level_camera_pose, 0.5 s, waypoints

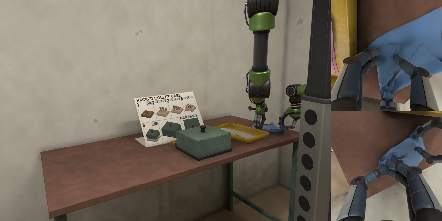R 704 428 1438, -29 85 43, -47 -52 72, 0, tips 0 -6 142, 12 6 144, -12 6 144. L 598 448 1538, -3 100 1, 74 1 67, 26, tips 0 22 145, 12 -21 147, -12 -21 146. Base. Camera 474, -1 20 98, 100 4 0
R676607609471585543453448572000t500500500i500500500m500500500 L649612635497600501574501567026t500500500i500500500m500500500 B500500500

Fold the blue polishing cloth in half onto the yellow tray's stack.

Rt500512494i500491496m500491496 L649614635497600501574501567028t500501500
